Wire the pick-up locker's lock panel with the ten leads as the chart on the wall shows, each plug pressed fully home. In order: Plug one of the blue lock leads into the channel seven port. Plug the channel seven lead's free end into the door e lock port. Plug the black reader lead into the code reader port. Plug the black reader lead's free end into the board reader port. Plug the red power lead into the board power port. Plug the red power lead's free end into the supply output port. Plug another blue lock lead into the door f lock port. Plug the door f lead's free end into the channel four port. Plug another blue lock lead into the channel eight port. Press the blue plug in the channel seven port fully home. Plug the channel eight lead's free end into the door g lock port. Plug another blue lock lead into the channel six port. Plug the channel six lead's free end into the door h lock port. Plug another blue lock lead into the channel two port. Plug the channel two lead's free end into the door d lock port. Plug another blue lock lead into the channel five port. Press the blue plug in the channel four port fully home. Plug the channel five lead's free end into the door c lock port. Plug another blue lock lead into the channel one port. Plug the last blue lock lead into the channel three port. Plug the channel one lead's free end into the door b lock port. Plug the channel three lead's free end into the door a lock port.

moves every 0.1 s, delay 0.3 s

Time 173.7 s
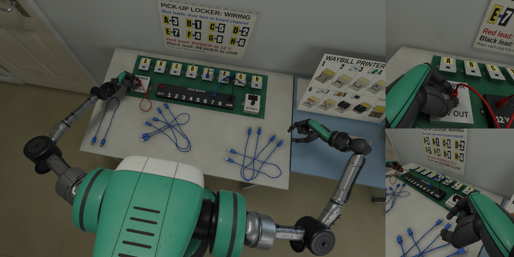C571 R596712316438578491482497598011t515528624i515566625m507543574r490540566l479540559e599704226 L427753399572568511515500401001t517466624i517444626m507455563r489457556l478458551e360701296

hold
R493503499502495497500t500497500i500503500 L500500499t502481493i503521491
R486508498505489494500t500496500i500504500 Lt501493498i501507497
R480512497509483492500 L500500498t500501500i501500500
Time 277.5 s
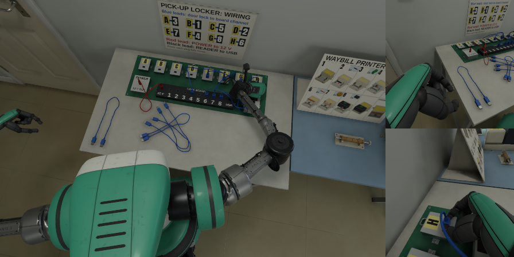C571 R581756398515578561598498479001t515538624i516562625m507545563r490543556l478542551e574695298 L339712325560579489475506403009t515471624i515436626m507457574r490460566l479461559e331681230

R500499500t505529486i505469486
Rt504522491i504477491m500501499l500501499
hold
Rt503518493i501480492
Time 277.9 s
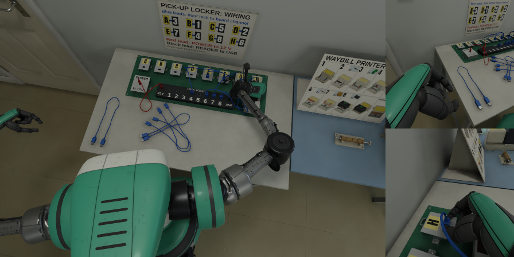C571 R581756398515578561598498479001t514537624i516562626m507545563r490543556l478542551e574695297 L339712325560580489475506403009t515471624i515436626m507457574r490460566l479461559e331681230

Rt502522491i497476490
Rt503525489i498473488m500499501
Rt505524490i503475490
Rt506517494i503482494
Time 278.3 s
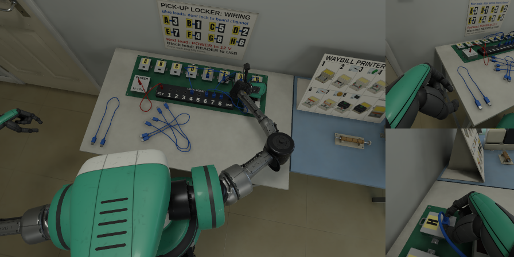C571 R581756398515578561598498479002t514537624i516562626m507546562r490543555l478542550e574695297 L339712325560580489475506403009t515471624i515436626m507457574r490460566l479461559e331681230

hold
Rt503520492i495479492
Rt505517494i500482494
Rt506516494i502483494
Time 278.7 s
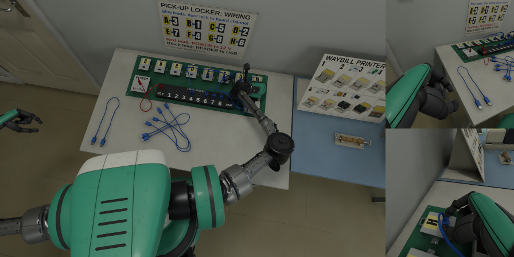C571 R581756398515578561598498479001t515537624i518562626m507545563r490543555l478542550e574695297 L339712325560580489475506403009t515471624i515436626m507457574r490460566l479461559e331681230

Rt506519493i503480493l500499501
Rt503510497i501489497
R500501500t499500500i499500500l500501500
R501501500t499499500i499501500l500501499
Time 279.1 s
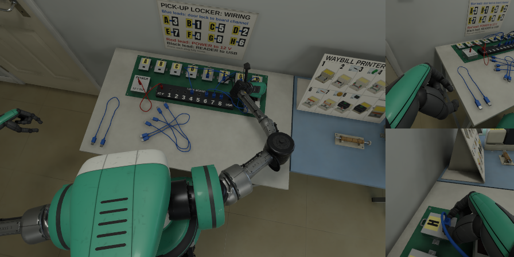C571 R581756398515578561598498479001t514537624i517562626m507545563r490543555l478542551e574695297 L339712325560580489475506403009t515471624i515436626m507457574r490460566l479461559e331681230

Rt500498500i500501500
R501495496t500498500i500501500
R500485492t500497500i500502500r500500501l501499501
R497472486t501493500i500505499m500500502r500499502l500499501
R493461481499499500500i499502499m500498507r500498506l501499503
R487457479493495500500m500498508r500499504l501498504
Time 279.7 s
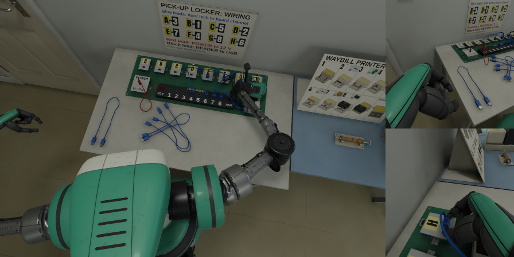C571 R581753396515578561598498479006t514533625i516565626m507545563r490543555l477543550e575694296 L339712325560579489475506403009t515471624i515436626m507457574r490460566l479461559e331681230

R482458482485489499500i499499500m499499507r500499507l501498506
R476463486479483499500m499500502r500499505l500499504
R472469489476480499500i500499500m500500502r500499505l500500503
R469477490475479499500m500500502r500500502
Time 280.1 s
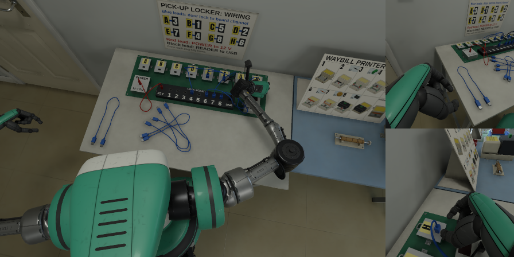C571 R576737388511583555599496487012t515528624i515567626m507543570r490541561l478540555e579689289 L339712325560579489475506403009t515471624i515436626m507457574r490460566l479461559e331681230

R467484490475478499500r500500501l501500502e495491511
R466489491476476500500m500501502
R467491491476475500500
R469494491477475500500l500499501
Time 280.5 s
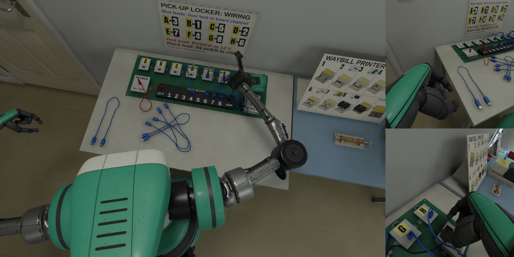C571 R564728382502597525598494518012t515527624i515567626m506543573r490540566l478540558e579686291 L339712325560580489475506403009t515471624i515436626m507457574r490460566l479461559e331681230

R470496492478474501500
R470497492478473502500
R470498492478472502500
R471498492479471502500
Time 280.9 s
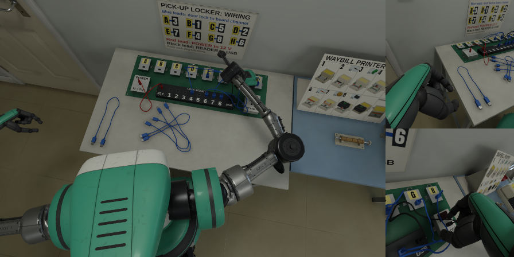C571 R552725378499600497588503547013t515527624i515567626m507543574r490540566l479539559e576684295 L339712325560580489475506403009t515471624i515436626m507457574r490460566l479461559e331681230

R472498492481470503500
R472499492481470504500e489495514
R472500492482470504500e489495513
R472500492483469505500e488497514
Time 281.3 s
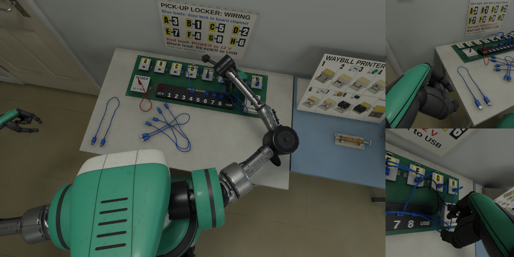C571 R539724373506593464558526577013t515527624i515567626m507543574r490540566l478539560e571683302 L339712325560580489475506403009t515471624i515436626m507457574r490460566l479461559e331681230

R472500491484469506500e489499512
R473500491484468506500
R473500491485468507500
R473501490486468508500
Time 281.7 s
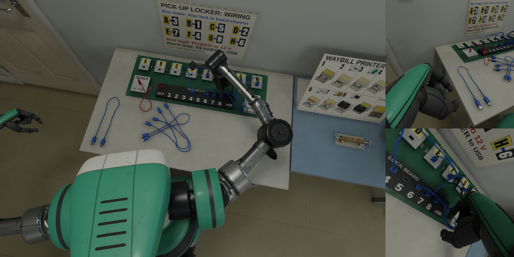C571 R528724369520582447520550585013t515527624i515567626m507543574r490540566l478539560e566682308 L339712325560580489475506403009t515471624i515436626m507457574r490460566l479461559e331681230

R474500490487468509500
R474500490488467509500
R474500490489467510500e489500509
R474500489489467510500
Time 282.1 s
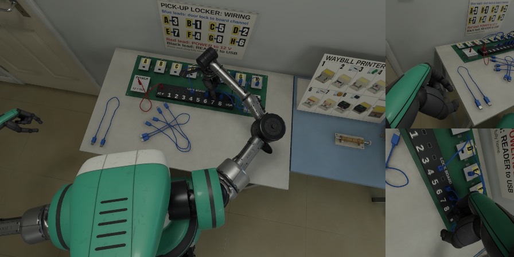C571 R517724364538574444477566571013t515527624i515567626m507543574r490540566l478539560e561682313 L339712325560580489475506403009t515471624i515436626m507457574r490460566l479461559e331681230

R475499489490468511500
R475500488491468512500
R476500489492468513500
R476500488492467514500
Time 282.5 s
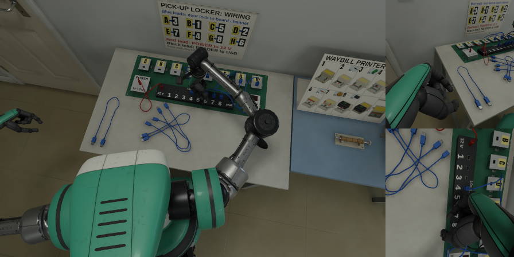C571 R507724360552572454440569540013t515527624i515567626m507543574r490540566l478539560e556683317 L339712325560580489475506403009t515471624i515436626m507457574r490460566l479461559e331681230

R476500488493468515500
R476500488494468515500e491504506
R477500489494468516500e491504506
R477500489495468517500e492506505
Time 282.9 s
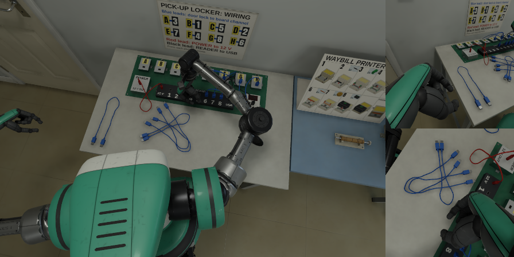C571 R497724356555578472418558499013t515527624i515567626m507543574r490540566l478539560e552686319 L339712325560580489475506403009t515471624i515436626m507457574r490460566l479461559e331681230

R477500489495469517500
R477501488496470518500
R478501489496470519500
R478502489497470520500
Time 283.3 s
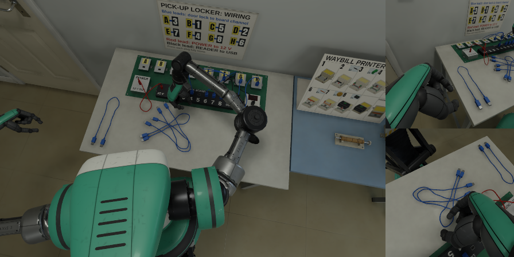C571 R487725352545589489418536457013t515527624i515567626m507543574r490540566l478539560e548688322 L339712325560580489475506403009t515471624i515436626m507457574r490460566l479461559e331681230

R478502489498471520500
R477504489498472521500e493510502
R477505489498472521500
R477506489499473522500
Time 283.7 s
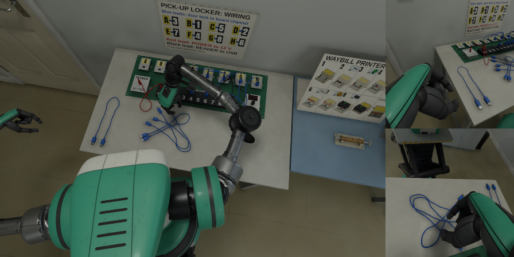C571 R477726348521598499437513424013t515527624i515567626m507543574r490540566l478539560e545693323 L339712325560580489475506403009t515471624i515436626m507457574r490460566l479461559e331681230

R476507489500474523500
R476509490500475524500
R476512490500475524500
R476516491500476525500
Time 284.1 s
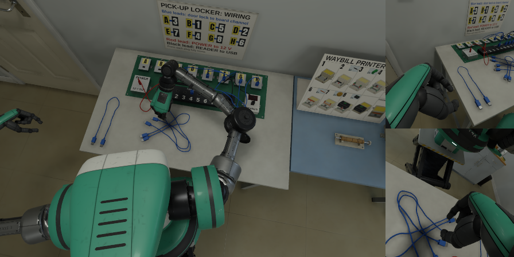C571 R466728343490600500470497405013t515527624i515567626m507543574r490540566l478539560e541699324 L339712325560580489475506403009t515471624i515436626m507457574r490460566l479461559e331681230

R477521491500477525500e490520498
R479526492500479525500e491521496
R481530493501480524500e490522495
R482530494501483521500
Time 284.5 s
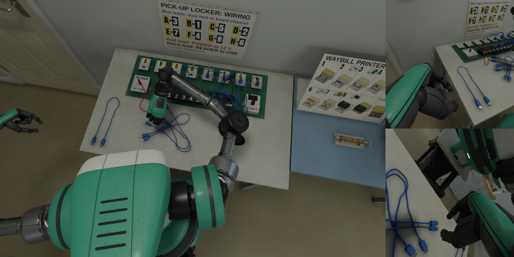C571 R455734339458590490506492401013t515527624i515567626m507543574r490540566l478539560e536707323 L339712325560580489475506403009t515471624i515436626m507457574r490460566l479461559e331681230

R484529494501486517500
R486527495501491512500
R488524495
R492517497500499501500
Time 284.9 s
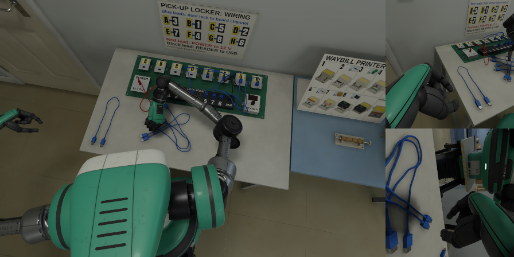C571 R447746335437574477532498405013t515527624i515567626m507543574r490540566l478539560e532716322 L339712325560580489475506403009t515471624i515436626m507457574r490460566l479461559e331681230

R496508498
hold
hold
hold
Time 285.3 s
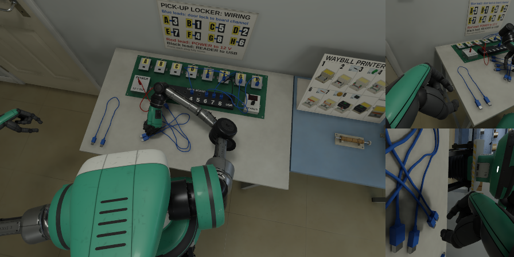C571 R443753334434571474536500407013t515527624i515567626m507543574r490540566l478539560e529719321 L339712325560580489475506403009t515471624i515436626m507457574r490460566l479461559e331681230

hold
R495506502
R491513503501500500500
R489515503501500499500
R491513503
R494511502
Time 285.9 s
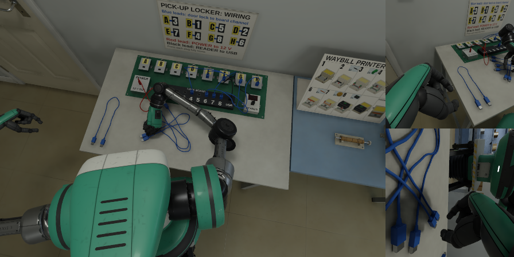C571 R442755334434571475536500407013t515527624i515567626m507543574r490540566l478539560e526720321 L339712325560580489475506403009t515471624i515436626m507457574r490460566l479461559e331681230

R498510500500501500500
R500507499
R500504501
R499504504
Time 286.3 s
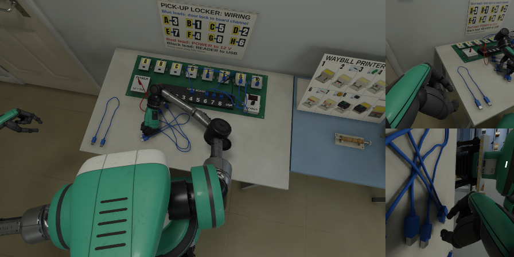C571 R438760335435572475536500407013t515527624i515567626m507543574r490540566l478539560e523721320 L339712325560580489475506403009t515471624i515436626m507457574r490460566l479461559e331681230

R497504508e494495504
R496504510i501498500
R496503511i501495499
R497502507i501492499
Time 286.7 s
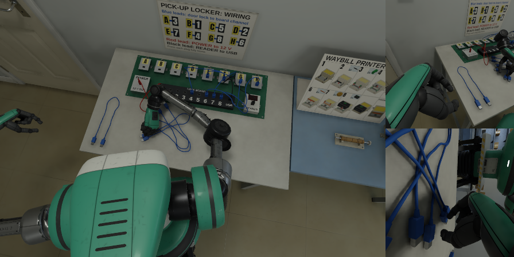C571 R438761336435571475536500407014t515527624i514569626m507544574r490540566l478539560e522721321 L339712325560580489475506403009t515471624i515436626m507457574r490460566l479461559e331681230

R498501504i502491499
R500497501i501493499
R501490499i501497499
R503490492i500501500
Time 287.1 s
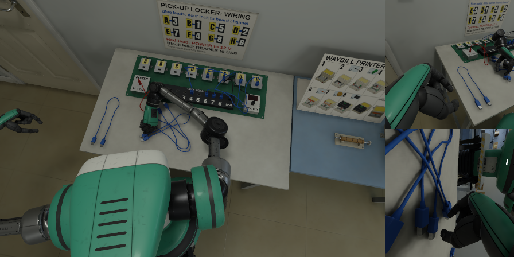C571 R437761339435571475536500407012t515527624i515566625m507543574r490540566l478539560e519719322 L339712325560580489475506403009t515471624i515436626m507457574r490460566l479461559e331681230

R505495487i499503501
R508499490
R510500498
R507500502i500501500
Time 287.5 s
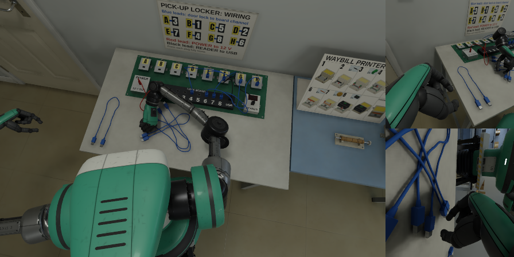C571 R437759337435572476535500406011t515527625i516563625m507544574r490540566l478539560e522720322 L339712325560579489475506403009t515471624i515436626m507457574r490460566l479461559e331681230

hold
hold
hold
hold
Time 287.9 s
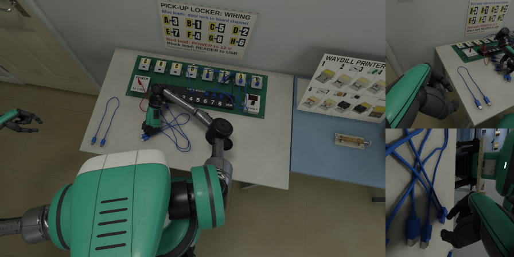C571 R441759336435572476535500406012t515527625i515565626m507544574r490540566l478539560e525720321 L339712325560580489475506403009t515471624i515436626m507457574r490460566l479461559e331681230

hold
hold
R500500499
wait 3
R510502500500498499500t501496500i500504500
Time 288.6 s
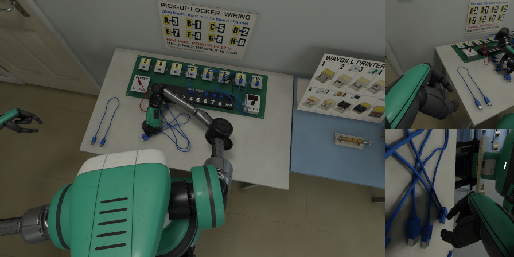C571 R440759336435572475535500406012t515527624i515566626m507544574r490540566l478539560e525720321 L339712325560580489475506403009t515471624i515436626m507457574r490460566l479461559e331681230

R519504499500497499500
R523507498501497499500t500497500
R520508498501497499500
R510510498
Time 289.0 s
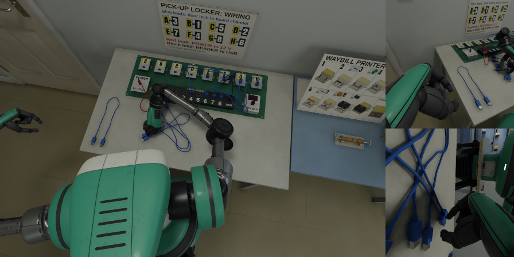C571 R444760336436572474537500407016t515525625i515568626m507544574r490540566l478539560e527720320 L339712325560579489475506403009t515471624i515436626m507457574r490460566l479461559e331681230

R500510498
R493507497
R490503496e495499502
R490501496
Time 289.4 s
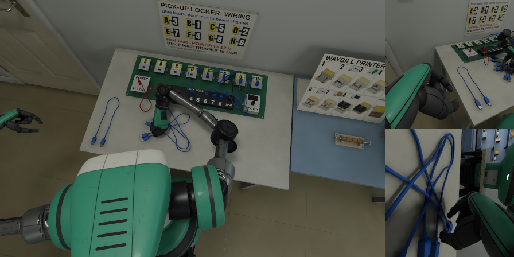C571 R449763335437573473540500408018t515524625i515570626m507544574r490540566l478539560e530721319 L339712325560580489475506403009t515471624i515436626m507457574r490460566l479461559e331681230

R490501496
R489501495
R489502495
R489502495
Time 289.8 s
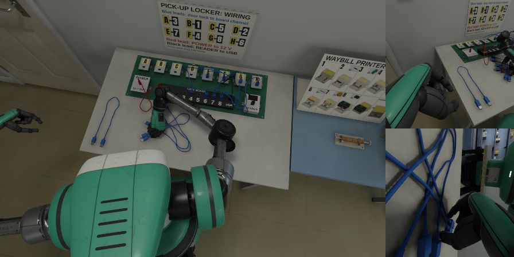C571 R445764334437573473540500408017t515524625i515569626m507544574r490540566l478539560e527721320 L339712325560580489475506403009t515471624i515436626m507457574r490460566l479461559e331681230

R490502496i500501500
R492502497
hold
Rt501500500i500501500
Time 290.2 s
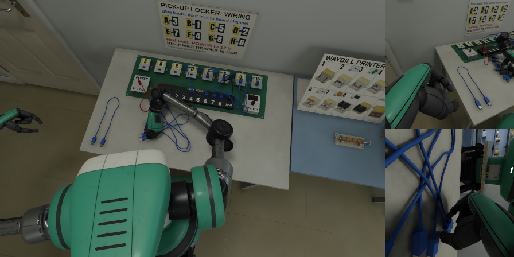C571 R441764332437573473540500408017t515524624i515569625m507544574r490540566l478539560e525722320 L339712325560580489475506403009t515471624i515436626m507457574r490460566l479461559e331681230

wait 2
Rt501504500i500497500
Rt500505500i500496500
Ri500495500
Rt501505500i501495500
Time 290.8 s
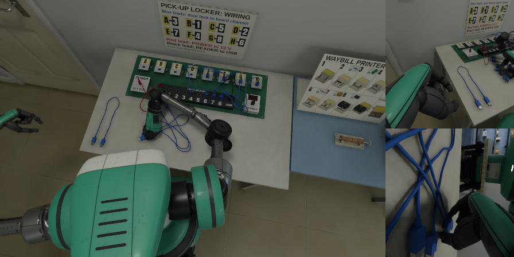C571 R440764332437573473540500408018t514524624i515570625m507544574r490540566l478539560e524722320 L339712325560580489475506403009t515471624i515436626m507457574r490460566l479461559e331681230

Rt501505500i501494500
Rt501500500i501493500
Rt501506498i501492498
Rt502515495i503483494m500500497r500500498l501501498
